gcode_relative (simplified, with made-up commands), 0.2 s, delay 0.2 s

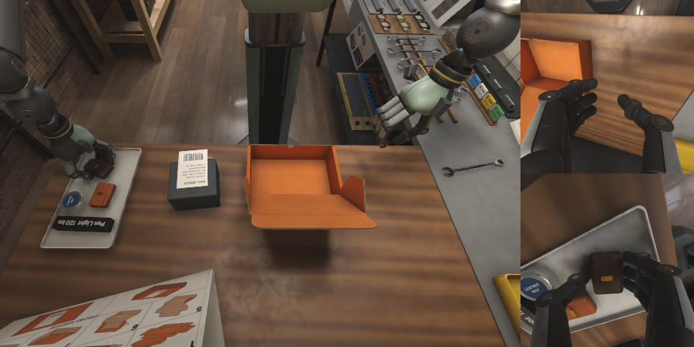R 424 -553 23, 0 0 -100, -91 42 0, 43, tips 0 -31 145, 23 30 147, 0 30 147, -23 30 147. L 474 215 175, 12 -25 -96, 9 97 -24, 29, tips 0 24 145, 23 -23 146, 0 -23 146, -23 -23 147. Base. Camera 823 -118 612, -52 4 -86, 6 100 2

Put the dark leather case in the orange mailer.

T1 G91 G1 X-0.7 Y2.0 Z34.4 A0.1 B0.0 C-0.5 S28.6
T2 G91 G1 X0.0 Y0.0 Z0.0 A0.0 B0.0 C0.0 S29.2
